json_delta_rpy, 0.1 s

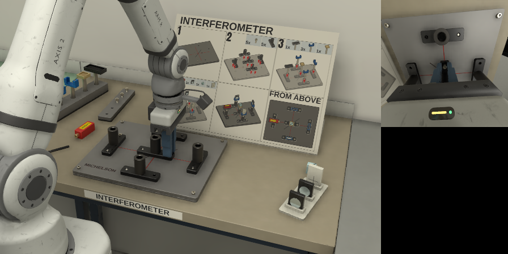R 462 -137 36, 0 0 -100, -100 6 0, 13. Base. Camera -489 -426 670, 84 21 -50, 25 -97 1

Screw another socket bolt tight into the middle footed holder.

{"arm": {"position": {"x": 0.3, "y": 0.5, "z": -0.1}, "rotation": {"roll": 0.0, "pitch": 0.0, "yaw": 0.7}, "grip": 0.00}}
